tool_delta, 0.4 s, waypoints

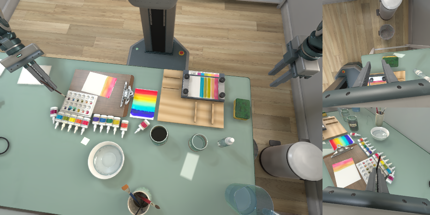R -465 634 303, 42 74 -53, -78 0 -62, 5. L 438 592 317, 0 100 0, -8 0 -100, 40. Base. Camera 770, -1 95 32, 100 1 0

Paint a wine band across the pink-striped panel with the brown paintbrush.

R486500514500502500495 L500500500500500500500 B500500500
